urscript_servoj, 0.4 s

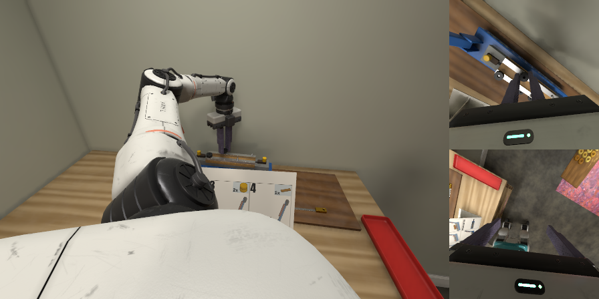R joints 127 15 -85 68 -60 115 -118, 435 -72 460, 0 0 -100, 0 -100 0, 128. L joints 44 101 -64 54 109 -79 -111, 213 779 127, 0 0 -100, 90 44 0, 24. Torso joints 395. Base. Head 80 32. Camera 86 88 566, 15 83 -53, 98 -18 0
servoj([2.2127, 0.2549, -1.4830, 1.1884, -1.0450, 2.0050, -2.0609]) # right
rq_move(0) # right
servoj([0.7606, 1.7693, -1.1247, 0.9413, 1.8992, -1.3740, -1.9434]) # left
rq_move(208) # left
set_torso([0.395])
set_base([0.000, 0.000, 0.0000])
set_head([1.3888, 0.5597])

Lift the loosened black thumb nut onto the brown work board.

servoj([0.7155, 1.7716, -1.0975, 0.9397, 1.9144, -1.3681, -1.0502]) # left
rq_move(230) # left
set_base([0.000, 0.000, -0.0002])
